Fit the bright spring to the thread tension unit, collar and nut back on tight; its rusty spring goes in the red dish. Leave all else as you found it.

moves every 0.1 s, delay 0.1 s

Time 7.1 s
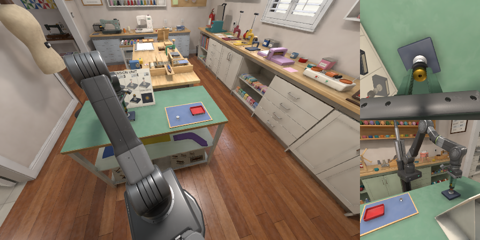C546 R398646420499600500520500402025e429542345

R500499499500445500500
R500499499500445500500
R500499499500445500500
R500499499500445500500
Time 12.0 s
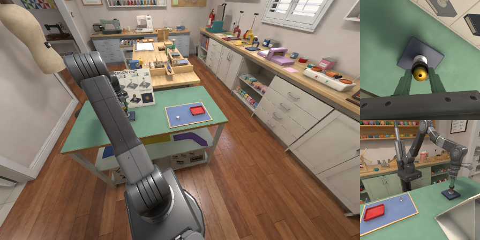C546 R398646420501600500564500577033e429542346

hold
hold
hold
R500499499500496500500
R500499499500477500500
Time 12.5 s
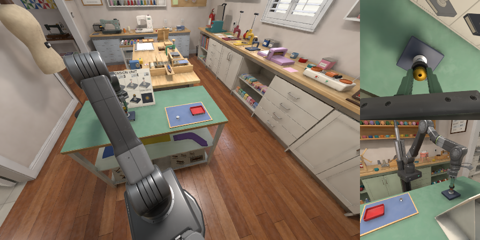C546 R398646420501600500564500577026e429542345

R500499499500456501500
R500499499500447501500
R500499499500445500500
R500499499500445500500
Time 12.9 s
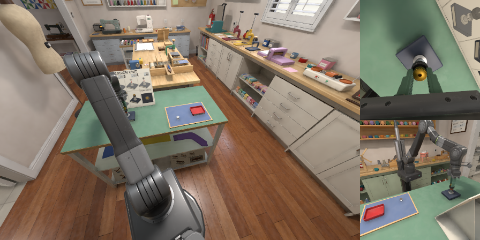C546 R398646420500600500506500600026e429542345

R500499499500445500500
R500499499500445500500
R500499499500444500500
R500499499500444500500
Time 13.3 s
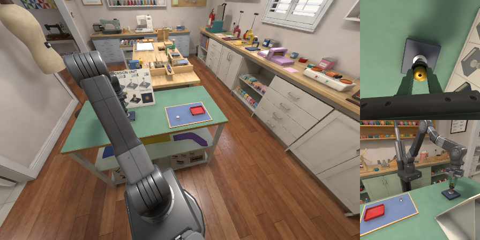C546 R398646420500600501431500572026e429542345

R500499498500445500500
R500499498500445500500
R500499498500445500500
R500499498500445500500
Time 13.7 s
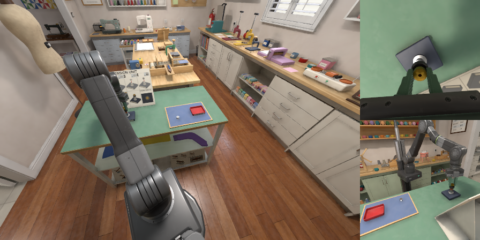C546 R398646420500600501400500498026e429542345

R501499498500445500500
R501499498500445500500
R501499498500445499500
R501499498500445499500
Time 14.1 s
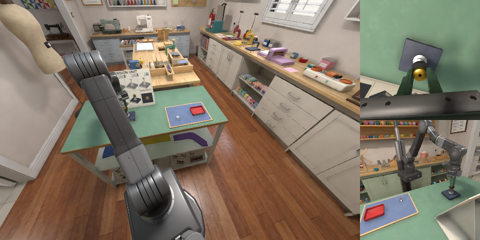C546 R398646420499600500433500426026e429542345

R501499498500445500500
R501499499500445500500
R501499499500444500500
R501499499500444500500
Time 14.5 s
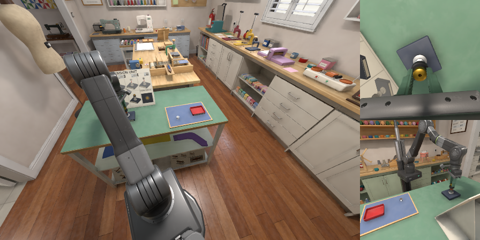C546 R398646420499600500509500400026e429542345

R501499499500445500500
R501499499500445500500
R501499499500445500500
R501499499500445500500
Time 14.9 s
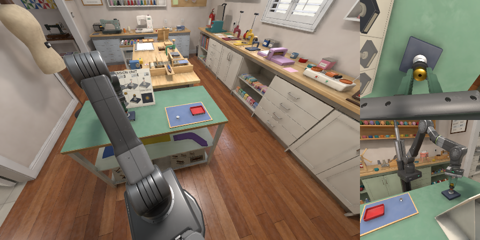C546 R398646420500600499579500439026e429542346

R501499499500445500500
R501499499500445500500
R501499499500448500500
R501499499500467500500
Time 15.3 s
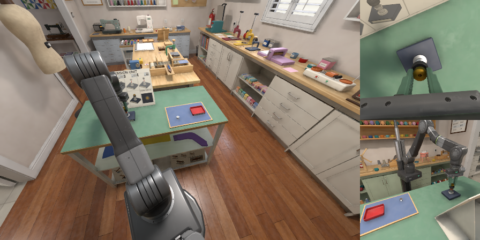C546 R398646420500600499599500516026e429542346

hold
hold
R500499499500500500500
R500499499500500500510
R500499499500500500508
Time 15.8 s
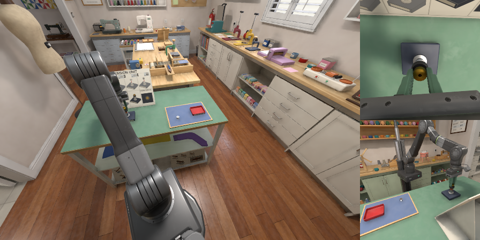C546 R398646420500600499594500535026e429542346

hold
hold
R501499500500504500500
R501499500500523500500
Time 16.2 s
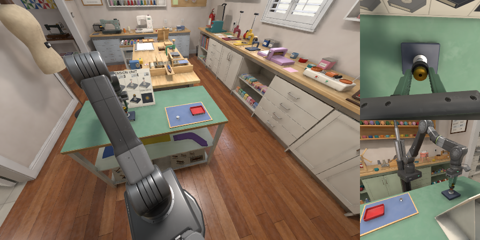C546 R398646420500600499595500533034e429542346

R501499499501543500500
R501500499501553500500
R500499499500555500500
R500499499500555500500
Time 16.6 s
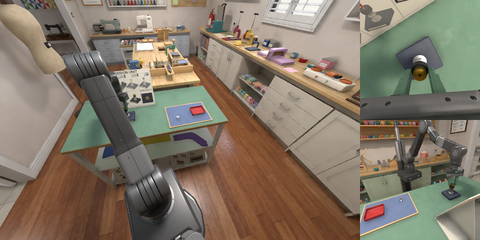C546 R398646420500600500593500463034e429542346

R501499499500555500500
R501499499500555500500
R501499500500555500500
R500499500500555500500
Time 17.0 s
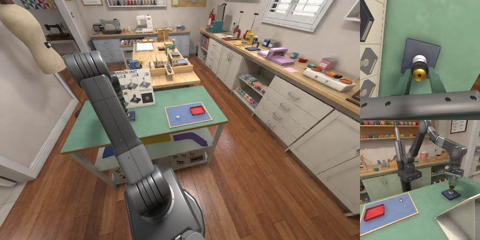C546 R398646420500600500536500407034e429542345

R500500499500556500500
R500500499500555500500
R501499499500555500500
R501499499500555500500
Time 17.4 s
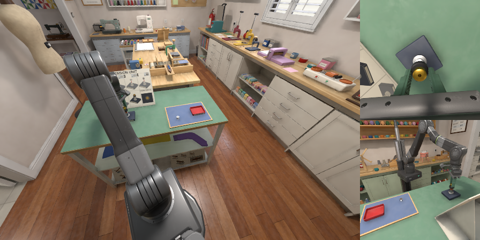C546 R398646420500600500456500410034e429542345

R501499499500555500500
R500499499500555500500
R500499500500555500500
R501499500500555500500
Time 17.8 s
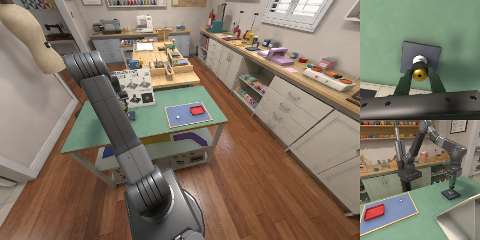C546 R398646420500600500404500471034e429542345

R501500499500555500500
R501499499500556500500
R500499499501556500500
R501499499501555500500
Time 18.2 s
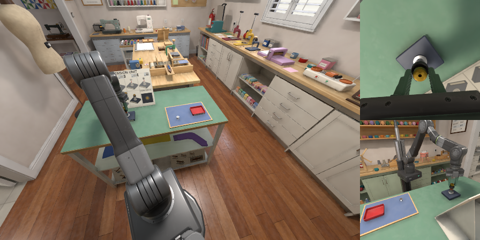C546 R398646420501600500414500551034e429542345

R501499499500555500500
R501499500500555501500
R500500499500555500500
R501499499500555500500
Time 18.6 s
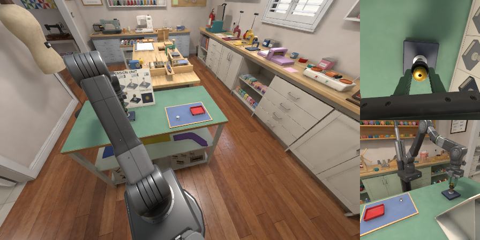C546 R398646420501600500479500598034e429542345

R500499499500555500500
R501499499501555500500
R500500499501551500500
R500499499500532500500
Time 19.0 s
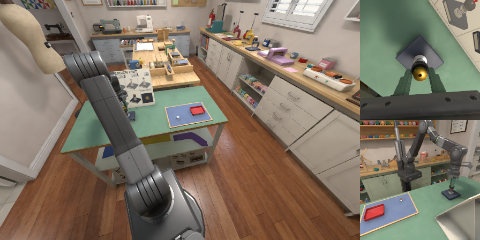C546 R398646420501600500555500583034e429542345

R501499499500512500500
hold
R501499500500500500488
R500499500
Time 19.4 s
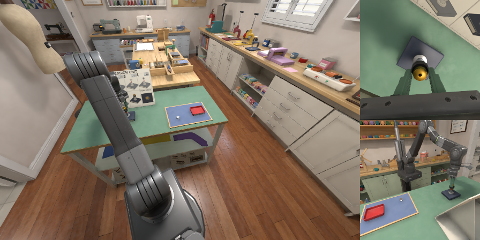C546 R398646420501600500564500577034e429542346

hold
hold
hold
hold
R501499499500496500500
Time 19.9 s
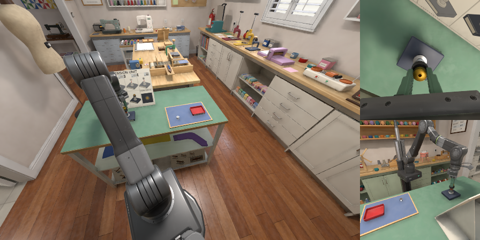C546 R398646420501600500564500577026e429542346

R501499499500477500500
R501499499500457500500
R501499499500447500500
R501499499500445500500
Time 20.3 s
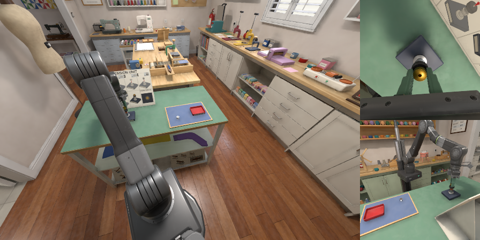C546 R398646420501600500516500599026e429542345

R501499499500445500500
R501499499500445500500
R501499499500444500500
R501499499500444500500
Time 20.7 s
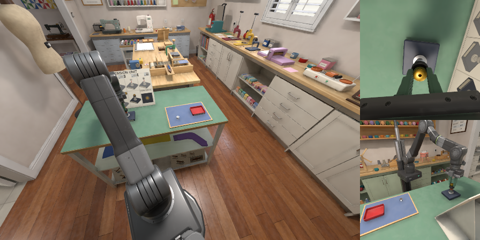C546 R398646420501600501438500579026e429542345

R501499499500445500500
R500499499500445500500
R500499499500445500500
R501499499500445500500
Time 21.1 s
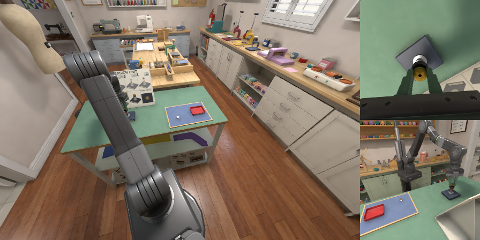C546 R398646420500600501400500508026e429542345

R501499499500445500500
R501499499500445500500
R501499499500445500500
R501499499500445500500
